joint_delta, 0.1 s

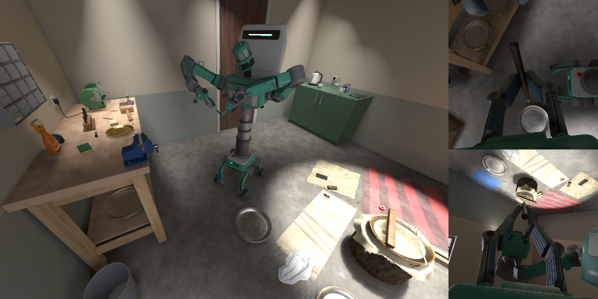R joints 128 30 54 100 -8 -45 105, 474 -32 1103, -14 76 -64, -98 -18 0, 30. L joints 129 30 55 114 -48 -30 -23, 459 43 1043, 11 -61 -79, -98 -17 -1, 10. Torso joints 290. Base. Camera 1376 711 1515, -67 -47 -57, -58 81 1

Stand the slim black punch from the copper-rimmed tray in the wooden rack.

R499499500499500499500500 L499501500500500499499490 B536474485
